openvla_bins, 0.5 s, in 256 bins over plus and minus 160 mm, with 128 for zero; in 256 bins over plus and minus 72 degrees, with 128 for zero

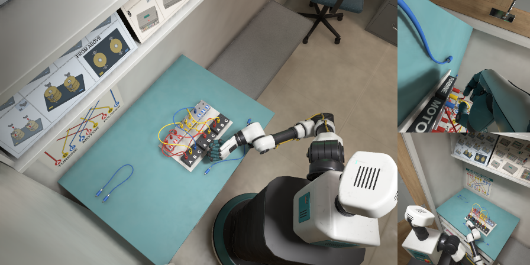R 37 73 1281, -91 -11 40, -29 86 -42, 5, tips 17 32 106, 18 62 108, 7 44 74, -10 40 64, -22 39 59. Base. Camera 1272, 5 -41 -91

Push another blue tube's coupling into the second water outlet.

142 123 109 126 127 130 37 128 123 128 127 132 128 128 128 128 128 128 129 128 128 128 128 128 128
